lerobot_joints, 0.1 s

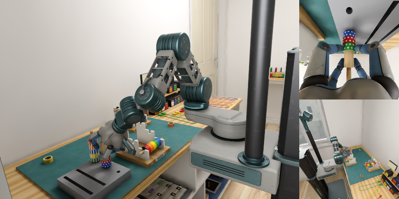R joints 10 -101 36 107 51 27 18, 452 341 905, 69 0 -72, 50 71 49, 40, tips 0 -35 157, 35 0 157, 0 24 154, -25 0 153. Torso joints 577. Base. Camera -181 799 1294, 61 -75 -26, -78 -62 -7
{"j1.pos": 9.5, "j2.pos": -101.3, "j3.pos": 36.2, "j4.pos": 107.1, "j5.pos": 50.9, "j6.pos": 26.6, "j7.pos": 18.1, "grip.pos": 25, "thumb_x.pos": 0.0, "thumb_y.pos": -34.7, "thumb_z.pos": 157.1, "index_x.pos": 34.9, "index_y.pos": 0.0, "index_z.pos": 156.7, "middle_x.pos": 0.0, "middle_y.pos": 24.2, "middle_z.pos": 153.6, "ring_x.pos": -24.5, "ring_y.pos": 0.0, "ring_z.pos": 153.5, "t1.pos": 577.1, "forward.pos": 0.0, "left.pos": 0.0, "turn_left.pos": 0.0}

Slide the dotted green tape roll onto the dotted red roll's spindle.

{"j1.pos": 9.5, "j2.pos": -101.2, "j3.pos": 36.2, "j4.pos": 107.1, "j5.pos": 50.9, "j6.pos": 26.6, "j7.pos": 18.1, "grip.pos": 26, "thumb_x.pos": 0.0, "thumb_y.pos": -36.8, "thumb_z.pos": 157.0, "index_x.pos": 36.9, "index_y.pos": 0.0, "index_z.pos": 156.7, "middle_x.pos": 0.0, "middle_y.pos": 26.2, "middle_z.pos": 153.6, "ring_x.pos": -26.5, "ring_y.pos": 0.0, "ring_z.pos": 153.5, "t1.pos": 577.1, "forward.pos": -0.1, "left.pos": 0.0, "turn_left.pos": 0.0}
